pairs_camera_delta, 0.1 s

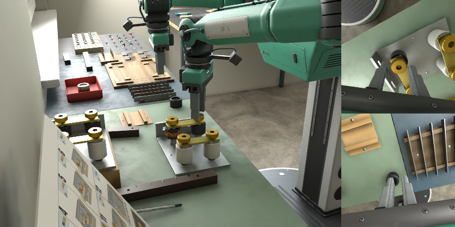R -34 -140 1216, 4 91 41, -18 -40 90, 15. L 71 -8 992, 3 91 42, -36 40 -84, 40. Base. Camera 504, -3 -91 -42

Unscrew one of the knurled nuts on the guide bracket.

R: position x=+0 y=+0 z=+0 rotation rx=+0.0 ry=+0.0 rz=+0.0 | L: position x=+1 y=+10 z=+3 rotation rx=+0.2 ry=-0.2 rz=+0.0 | base forward=+0 left=+0 turn_left=+0.0
